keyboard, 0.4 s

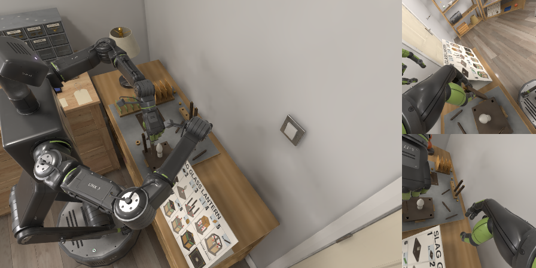R 41 787 594, -1 100 1, 18 -1 98, 41, tips 15 19 124, 24 75 126, 6 75 125, -10 41 65, -22 39 59. L -148 860 633, -6 100 -5, -49 1 87, 1, tips 15 -36 124, 16 -58 125, 7 -44 64, -10 -41 57, -21 -38 54. Base. Camera 1130, 6 78 62, 100 -8 0

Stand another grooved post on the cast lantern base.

L> f67 s1 x1
